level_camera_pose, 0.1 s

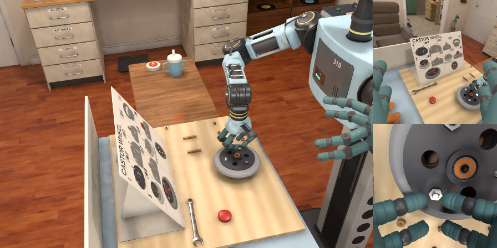R 138 883 990, 0 100 0, -91 0 -41, 13, tips 19 -15 109, 19 15 109, -19 15 109, -19 -15 109. L 267 496 606, -88 28 38, 37 -11 92, 112, tips 19 66 131, 19 -66 131, -19 -66 131, -19 66 131. Base. Camera 942, -3 62 79, 100 4 0
R535721497500600500409500459013t500500500i500500500m500500500r500500500 L567624401412528538537489592112t500500500i500500500m500500500r500500500 B500500500

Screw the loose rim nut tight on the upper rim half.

R533722497500600500428500431013m500500499 L567624401412527538537489592112
